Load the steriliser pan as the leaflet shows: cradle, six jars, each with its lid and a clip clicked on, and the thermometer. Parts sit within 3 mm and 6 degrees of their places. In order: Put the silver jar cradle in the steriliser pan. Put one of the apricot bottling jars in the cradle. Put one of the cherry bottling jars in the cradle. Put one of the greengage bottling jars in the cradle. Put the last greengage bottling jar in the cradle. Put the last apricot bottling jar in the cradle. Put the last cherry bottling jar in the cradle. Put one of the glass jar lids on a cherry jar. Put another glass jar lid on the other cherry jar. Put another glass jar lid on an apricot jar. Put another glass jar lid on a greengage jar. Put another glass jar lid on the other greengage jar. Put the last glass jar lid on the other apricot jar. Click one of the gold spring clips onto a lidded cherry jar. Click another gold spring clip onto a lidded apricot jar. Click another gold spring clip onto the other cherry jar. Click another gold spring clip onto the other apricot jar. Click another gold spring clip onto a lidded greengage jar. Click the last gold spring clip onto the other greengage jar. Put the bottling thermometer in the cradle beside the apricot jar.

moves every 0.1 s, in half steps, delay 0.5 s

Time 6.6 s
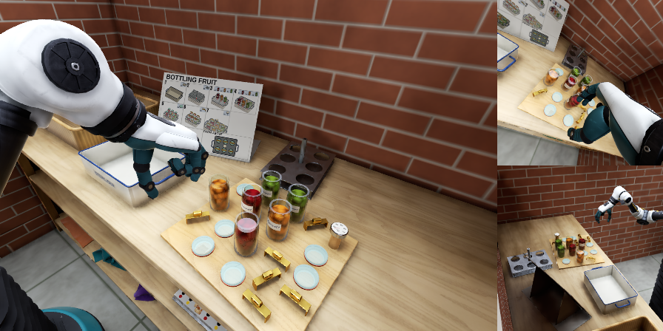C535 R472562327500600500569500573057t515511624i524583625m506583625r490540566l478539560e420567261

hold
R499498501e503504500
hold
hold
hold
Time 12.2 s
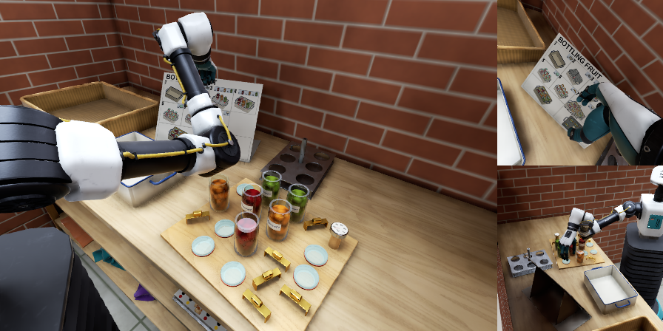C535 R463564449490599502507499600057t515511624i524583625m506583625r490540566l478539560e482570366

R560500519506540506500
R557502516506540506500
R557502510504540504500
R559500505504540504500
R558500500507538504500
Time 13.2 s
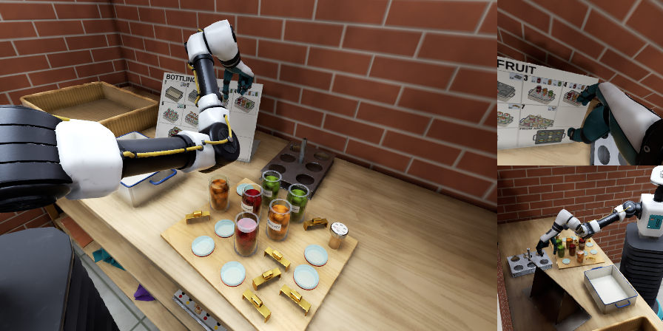C535 R493566458486597518569496573057t515511624i524583625m506583625r490540566l478539560e483568366

R558514486507540501500
R559520479508540500500
R559522476508540500500
R559526476508538500500
R559524476507538501500
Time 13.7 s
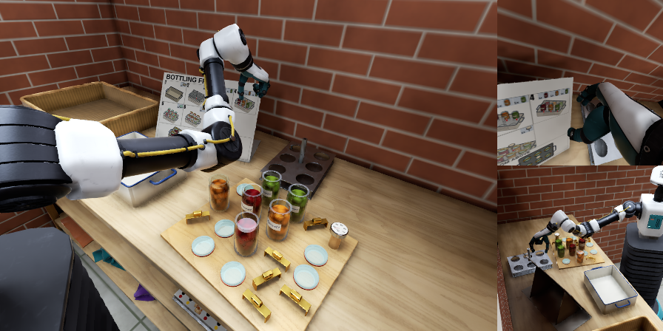C535 R508568459491596528589495545057t515511624i524583625m506583625r490540566l478539560e484567366

R558526478507540498500
R558524475507540498500
R557526469507540498500
R559524462507540498500
R557524458507540496500
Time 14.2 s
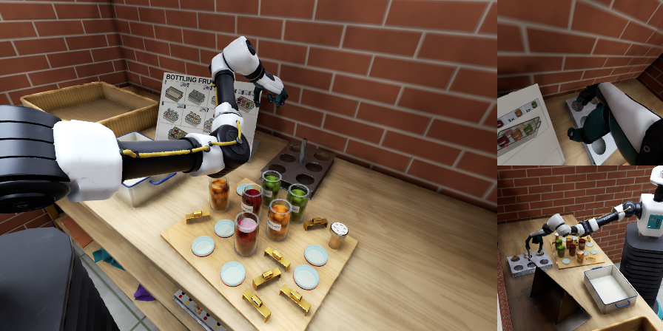C535 R522573455500594535598494517057t515511624i524583625m506583625r490540566l478539560e488568362

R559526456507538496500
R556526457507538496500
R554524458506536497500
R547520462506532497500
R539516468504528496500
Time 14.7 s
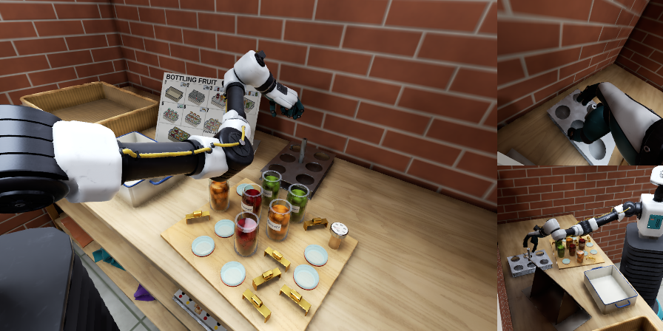C535 R537580448513591538598493482057t515511624i524583625m506583625r490540566l478539560e490568360

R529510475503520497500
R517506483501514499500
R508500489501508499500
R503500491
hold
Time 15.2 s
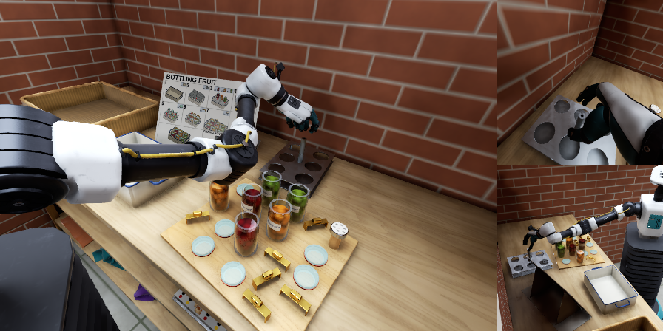C535 R552587439529588537587492452057t515511624i524583625m506583625r490540566l478539560e492569358

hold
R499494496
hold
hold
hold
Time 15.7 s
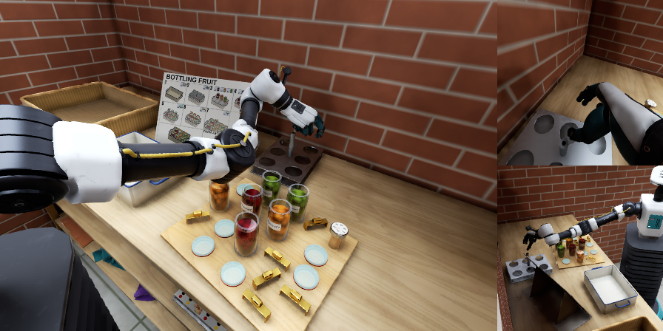C535 R555589437532588535584491446057t515511624i524583625m506583625r490540566l478539560e491569359

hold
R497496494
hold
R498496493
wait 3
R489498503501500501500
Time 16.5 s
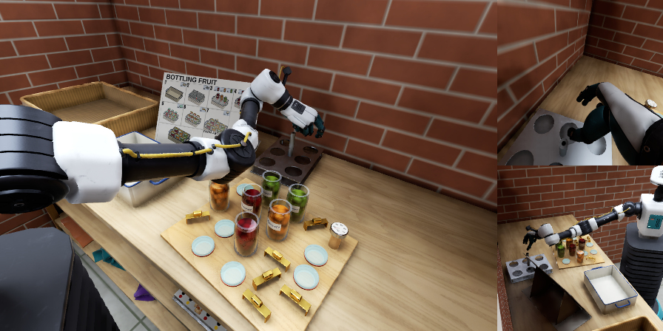C535 R555589437532588535584491446057t515511624i524583625m506583625r490540566l478539560e491569358

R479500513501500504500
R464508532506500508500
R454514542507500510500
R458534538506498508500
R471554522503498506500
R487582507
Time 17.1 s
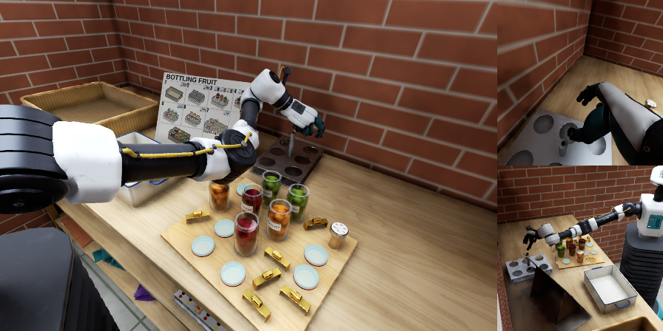C535 R554589437531588536584492446057t515511624i524583625m506583625r490540566l478539560e489569360

R496596499
R500594494
R498580493
R497556494
R497542494
